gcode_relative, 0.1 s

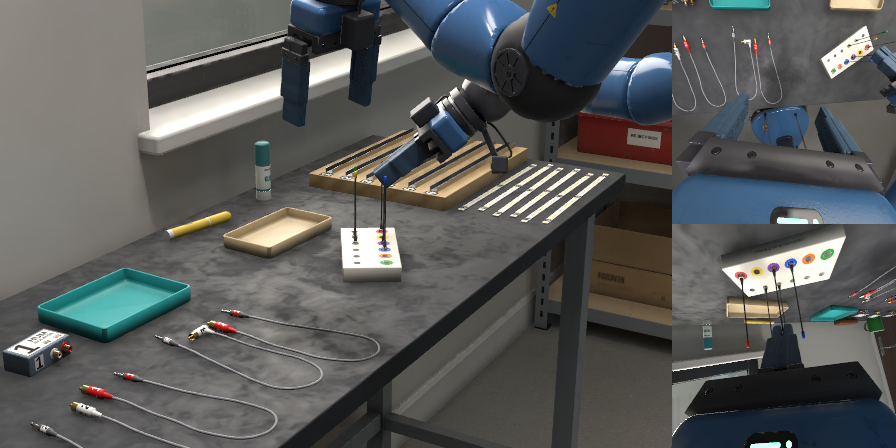R 566 -338 125, 72 28 -64, -36 93 0, 3. L 541 -71 288, 14 -11 -98, -39 -92 5, 94. Camera 62 1073 582, 36 -87 -33, -93 -38 0

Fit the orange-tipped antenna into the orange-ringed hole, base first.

T1 G91 G1 X0.6 Y0.8 Z9.0 A0.0 B0.0 C0.0 S0.0
